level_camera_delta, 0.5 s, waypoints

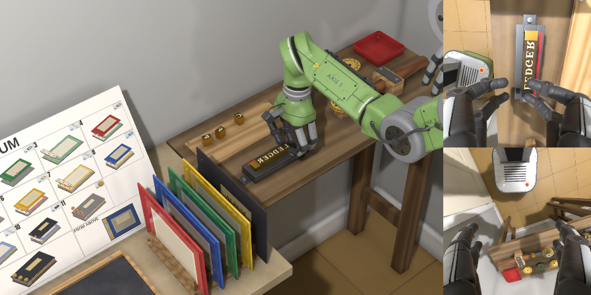R 451 969 1195, 0 100 0, -95 0 -30, 126, tips 18 -74 147, 18 74 147, -18 74 147, -18 -74 147. L 102 1160 1205, -6 100 -4, -60 0 80, 26, tips 18 21 130, 18 -21 130, -18 -22 147, -18 21 146. Base. Camera 1210, -3 69 72, 100 5 0

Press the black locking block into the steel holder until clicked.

R500500500 L501514499500500500501t500500500i500500500m500500500r500503502 B500500500
